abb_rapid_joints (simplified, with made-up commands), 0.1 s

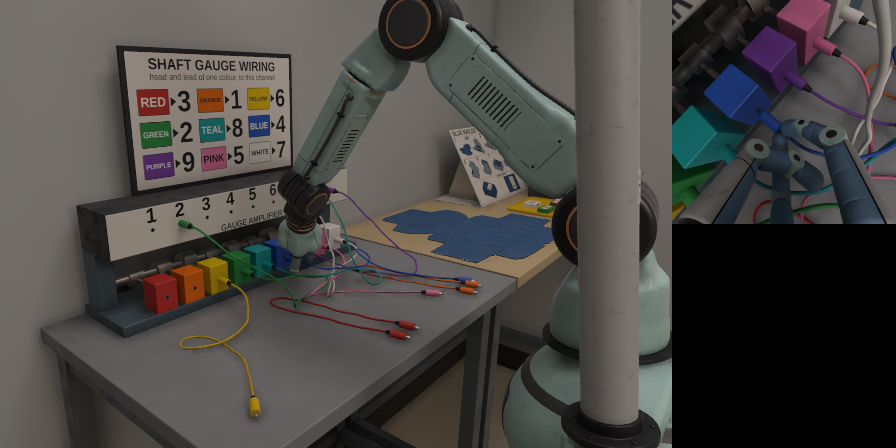R joints -7 34 106 -85 30 -103, 585 -44 903, 48 -42 -77, -88 -22 -43, 14, tips 0 28 100, 9 -1 143, -7 -1 141. Torso joints 272. Base. Camera -174 737 1295, 62 -74 -27, -77 -64 1
MoveAbsJ [-7.2,34.1,106.0,-85.3,29.5,-103.0], v10, fine, tool0;
g_MoveTo 13.7;
Set_thumb [0.0,28.2,99.6];
Set_index [9.0,-0.7,142.5];
Set_middle [-7.3,-1.2,141.5];
Set_torso [271.8];
Set_base [0.0,0.0,0.0];

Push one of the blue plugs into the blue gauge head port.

MoveAbsJ [-7.2,34.5,104.9,-84.2,29.6,-104.3], v50, fine, tool0;
g_MoveTo 11.4;
Set_thumb [0.0,28.1,99.6];
Set_index [-5.0,-2.4,134.7];
Set_middle [6.6,-2.8,133.7];
